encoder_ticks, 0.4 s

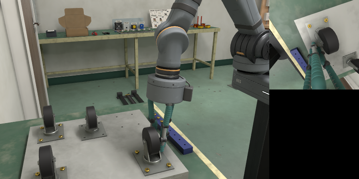R joints -25 18 27 127 2 22 -123, 529 118 826, 12 6 -99, 89 44 13, 20. Torso joints 695. Base. Camera 754 651 1215, -26 -90 -36, -96 29 -2
1762,2258,2352,3496,2074,2299,653,20,695,0,0,2048

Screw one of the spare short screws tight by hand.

1846,2167,2357,3483,2138,2330,351,0,695,0,0,2048
